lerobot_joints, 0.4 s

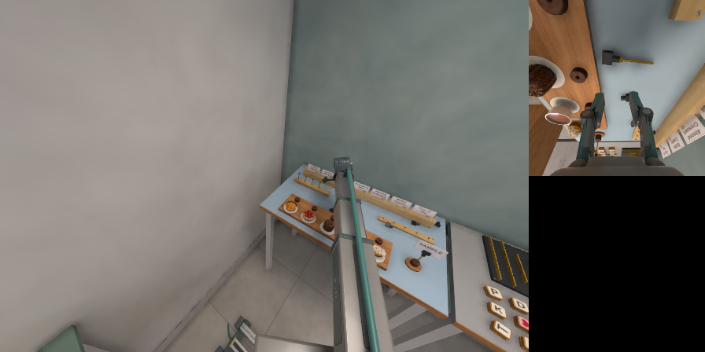R joints 8 92 141 141 -15 -98 -70, 756 -154 92, -13 -24 -96, 88 -48 0, 40. Torso joints 652. Base. Camera 41 181 794, 78 10 -62, 13 -99 0
{"j1.pos": 7.6, "j2.pos": 92.2, "j3.pos": 141.3, "j4.pos": 141.3, "j5.pos": -15.0, "j6.pos": -97.7, "j7.pos": -70.4, "grip.pos": 42, "t1.pos": 652.4, "forward.pos": 0.0, "left.pos": 0.0, "turn_left.pos": 0.0}

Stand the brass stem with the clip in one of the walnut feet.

{"j1.pos": 3.9, "j2.pos": 89.5, "j3.pos": 113.5, "j4.pos": 113.5, "j5.pos": -22.9, "j6.pos": -82.7, "j7.pos": -105.4, "grip.pos": 42, "t1.pos": 652.4, "forward.pos": -0.1, "left.pos": -0.1, "turn_left.pos": 0.0}
